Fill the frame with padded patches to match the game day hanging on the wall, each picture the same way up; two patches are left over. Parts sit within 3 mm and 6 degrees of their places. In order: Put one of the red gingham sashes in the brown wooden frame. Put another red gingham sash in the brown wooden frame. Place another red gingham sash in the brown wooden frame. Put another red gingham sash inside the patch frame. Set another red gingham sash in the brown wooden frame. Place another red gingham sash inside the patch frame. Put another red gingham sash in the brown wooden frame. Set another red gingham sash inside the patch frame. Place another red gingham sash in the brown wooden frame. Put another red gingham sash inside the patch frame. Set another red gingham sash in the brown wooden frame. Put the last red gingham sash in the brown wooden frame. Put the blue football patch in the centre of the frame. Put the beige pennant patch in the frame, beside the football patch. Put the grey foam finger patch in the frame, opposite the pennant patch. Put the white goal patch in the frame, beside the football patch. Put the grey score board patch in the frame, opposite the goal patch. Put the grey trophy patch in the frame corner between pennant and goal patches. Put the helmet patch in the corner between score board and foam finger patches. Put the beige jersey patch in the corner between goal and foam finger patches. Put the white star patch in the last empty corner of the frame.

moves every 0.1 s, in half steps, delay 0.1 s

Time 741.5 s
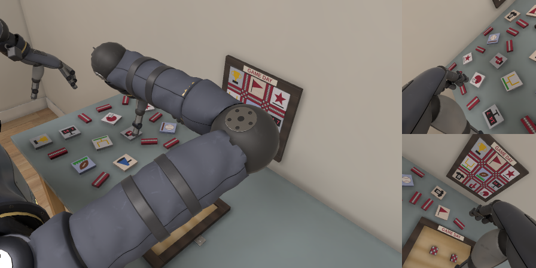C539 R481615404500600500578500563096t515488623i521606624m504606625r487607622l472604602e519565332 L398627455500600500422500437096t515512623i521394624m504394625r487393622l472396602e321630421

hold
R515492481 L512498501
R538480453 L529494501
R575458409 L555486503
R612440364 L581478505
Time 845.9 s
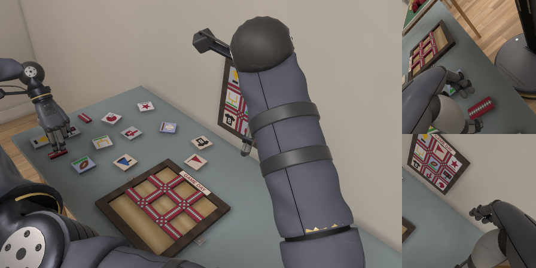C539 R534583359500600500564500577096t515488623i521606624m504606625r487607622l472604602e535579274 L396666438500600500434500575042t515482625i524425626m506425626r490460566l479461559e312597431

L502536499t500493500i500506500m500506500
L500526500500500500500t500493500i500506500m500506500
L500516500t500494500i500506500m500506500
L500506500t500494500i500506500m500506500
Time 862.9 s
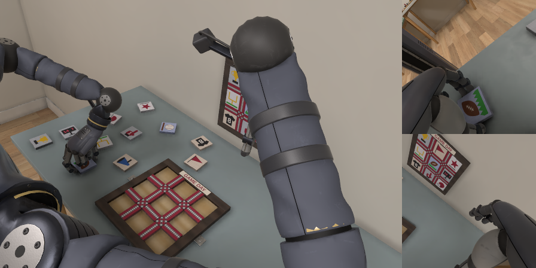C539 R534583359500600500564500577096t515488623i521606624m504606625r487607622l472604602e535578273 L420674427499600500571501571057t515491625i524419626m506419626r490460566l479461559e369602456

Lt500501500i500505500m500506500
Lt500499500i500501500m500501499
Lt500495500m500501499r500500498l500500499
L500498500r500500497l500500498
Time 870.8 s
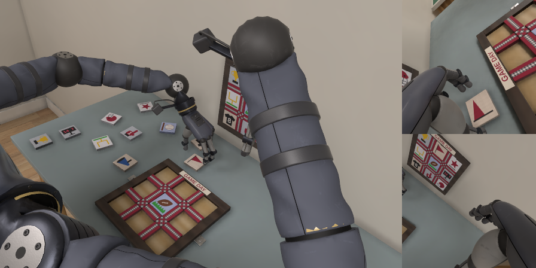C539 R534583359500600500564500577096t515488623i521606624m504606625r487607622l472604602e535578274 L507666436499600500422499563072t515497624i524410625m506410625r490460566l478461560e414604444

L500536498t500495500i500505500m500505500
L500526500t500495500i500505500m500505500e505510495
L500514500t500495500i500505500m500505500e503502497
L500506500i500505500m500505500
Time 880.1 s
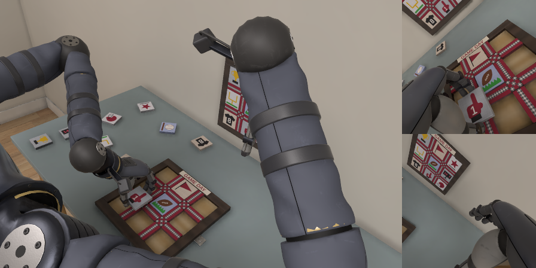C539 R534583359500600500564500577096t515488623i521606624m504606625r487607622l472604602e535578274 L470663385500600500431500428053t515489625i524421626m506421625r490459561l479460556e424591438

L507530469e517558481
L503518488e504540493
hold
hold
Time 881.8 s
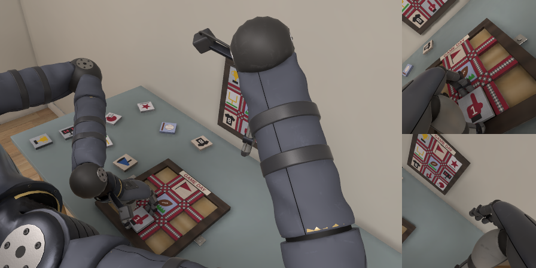C539 R534583359500600500564500577096t515488623i521606624m504606625r487607622l472604602e535578274 L472670376500600499430500429053t515489625i524421626m506421625r490459561l479460556e430602433

hold
L500502500
hold
hold
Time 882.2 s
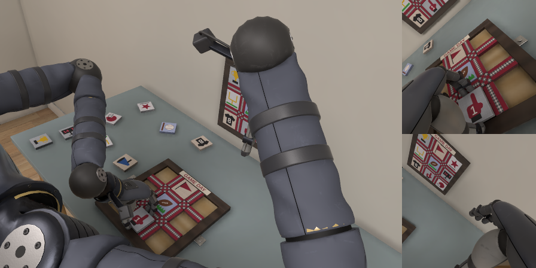C539 R534583359500600500564500577096t515488623i521606624m504606625r487607622l472604602e535578274 L472670376501600499430500428053t515489625i524421626m506421625r490459561l479460556e430602432

Lt501495500r500500499l500499499
hold
Lt501496500m500501500
Lt500499500i500501500r500500501l500501501
L500500500502500500500t499501500i500499500m500499500r500500501e498514500
Lt499502500i500498500m500498500
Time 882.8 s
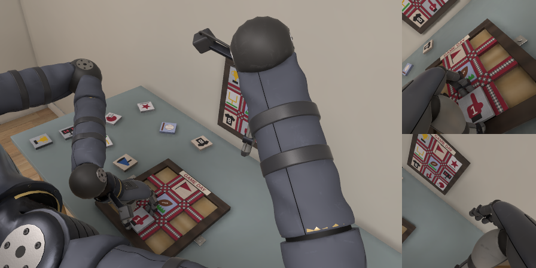C539 R534583359500600500564500577096t515488623i521606624m504606625r487607622l472604602e535578274 L472670375501600499430500428053t516489625i524421626m506421625r490459561l478460555e430602432

L500498500500500500500t500503500i500496500m500496500
L500494500t500505500i500495500m500495500
L500488500t500507500i500490500m500490500r500500502l501500502
L498480500t500504500m500492500
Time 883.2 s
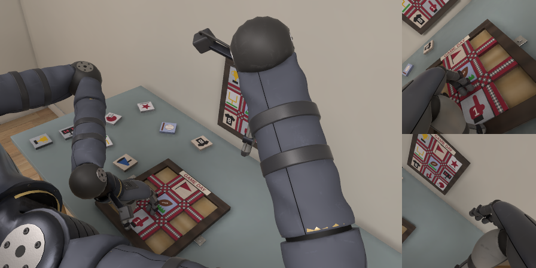C539 R534583359500600500564500577096t515488623i521606624m504606625r487607622l472604602e535578273 L472669375501600499430500428060t515492625i524417626m506417625r490459561l478461556e429604432

L498476500r500501503
L500484500r500500502l500500502
Lr500500502
hold
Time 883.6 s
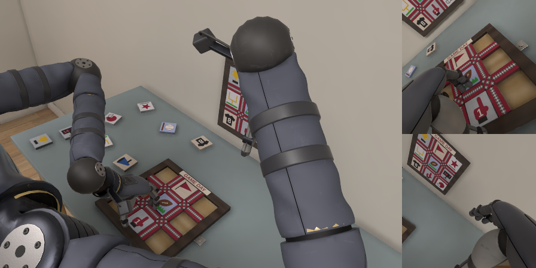C539 R534583359500600500564500577096t515488623i521606624m504606625r487607622l472604602e535578273 L472665375501600499430500428072t515496625i524409626m506410625r490460564l479461558e429602433

Lr500500501
L500498502
L497486514
L493478531500502500500
L486480560500506500500
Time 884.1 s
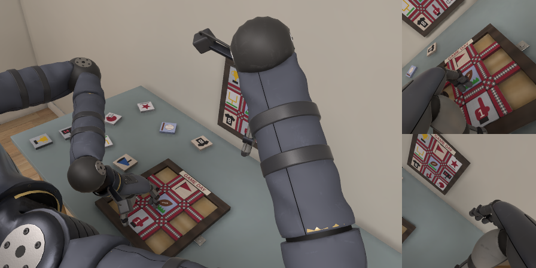C539 R534584359500600500564500577096t515488623i521606624m504606625r487607622l472604602e535578273 L472664376501600499430500428072t515497625i524409626m506410625r490460566l478461559e428601434

L479488590500510500500e412466566
L471494614500518500500e377462578
L465496623500526500500e347464575
L456498625500534500500e326470559
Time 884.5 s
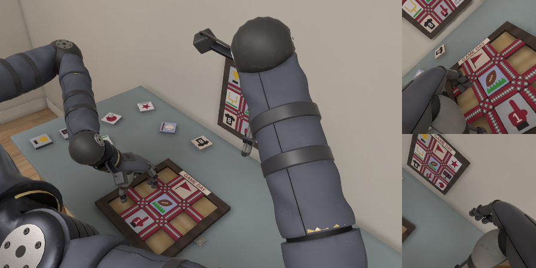C539 R534583359500600500564500577096t515488623i521606624m504606625r487607622l472604602e535578273 L469661391501600499426500432072t515497625i524409626m506410625r490460566l478461559e411595447

L450498622500542500500e314470540
L445500619500554502500e313466517
L443500610500562502500e336452496
L451500583500556498500i500501500e384458485
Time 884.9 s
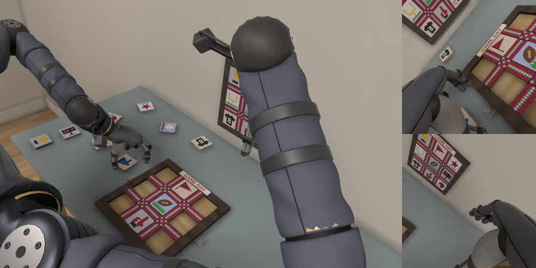C539 R534583359500600500563500577096t515488623i521606624m504606625r487607622l472604602e535578274 L458661420499600499408499460072t515497625i524409626m506410625r490460566l478461559e373588456

L466498556500546498500e429466485
L472498541500540500500e460468486
L474498539500538500500e470472489
L472500539502536500500e471492491
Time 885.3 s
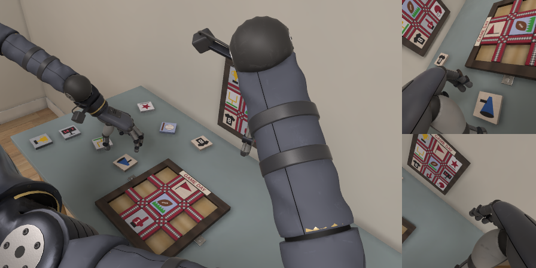C539 R534583359500600500564500577096t515488623i521606624m504606625r487607622l472604602e535578274 L449661434499600499400499495072t515497625i524410626m506410625r490460566l478461559e355580453

L471502534502538500500e466520494
L470502530500540500500e462542495
L470500530500542500500e466550496
L466502529500546500500e474550496
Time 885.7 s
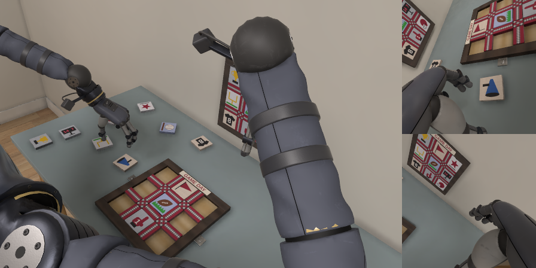C539 R534583359500600500564500577096t515488623i521606624m504606625r487607622l472604602e535578274 L443661442499600500402499522072t515497625i524410626m506410625r490460566l478461559e347582452

L457504535500560500500e480556497
L450506537500572500500e494550501
L450510535500572498500e509528504
L459516527500564498500
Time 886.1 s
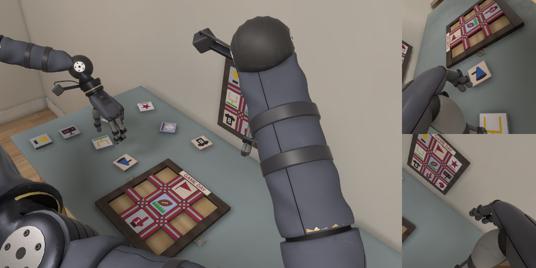C539 R534583359500600500564500577096t515488623i521606624m504606625r487607622l472604602e535578274 L434662450499600500420500560072t515497625i524410626m506409625r490460566l478461559e343593451

L472518516500546500500
L482520508500530502500
L491512504
L498506501502504500500
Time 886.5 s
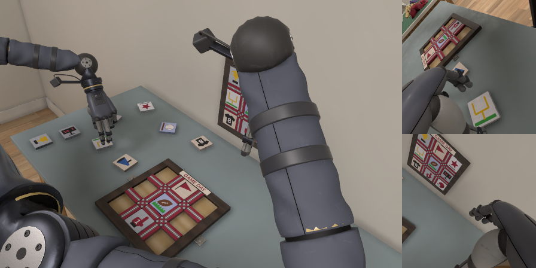C539 R534583359500600500564500577096t515488623i521606624m504606625r487607622l472604602e535578274 L428666454500600499446500584072t515497625i524410626m506410625r490460566l478461559e346596452

hold
L500500500500500500500
hold
L500502500t500498500i500503500m500504500
L502516499t500497500m500505500
